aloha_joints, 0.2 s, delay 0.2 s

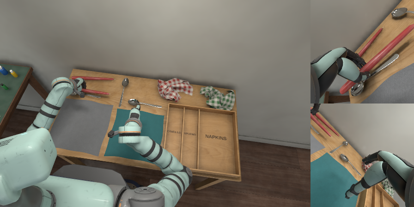R joints 27 29 -32 142 56 -137 101, 399 -138 163, 18 0 -98, 98 0 18, 81, tips 13 -10 103, 18 89 104, 3 90 105. L joints 33 14 -11 91 36 -95 49, 573 184 53, 0 0 -100, -100 -1 0, 14, tips 13 -26 104, 18 -52 105, 4 -54 105. Torso joints 269. Base. Camera 56 -245 985, 47 3 -88, 13 -99 3
[0.583, 0.252, -0.190, 1.593, 0.628, -1.650, 0.862, 0.18, 0.013, -0.026, 0.104, 0.018, -0.052, 0.105, 0.004, -0.054, 0.105, 0.478, 0.512, -0.556, 2.475, 0.975, -2.387, 1.754, 1.00, 0.013, -0.010, 0.103, 0.018, 0.089, 0.104, 0.003, 0.090, 0.105, 0.269, 0.000, 0.000, 0.000]

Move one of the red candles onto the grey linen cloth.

[0.380, 0.223, -0.196, 1.899, 0.645, -1.809, 0.913, 0.00, 0.014, -0.037, 0.100, 0.018, -0.045, 0.103, 0.004, -0.050, 0.104, 0.479, 0.512, -0.556, 2.473, 0.975, -2.385, 1.754, 1.00, 0.013, -0.010, 0.103, 0.018, 0.089, 0.104, 0.003, 0.090, 0.105, 0.269, 0.000, 0.000, 0.000]
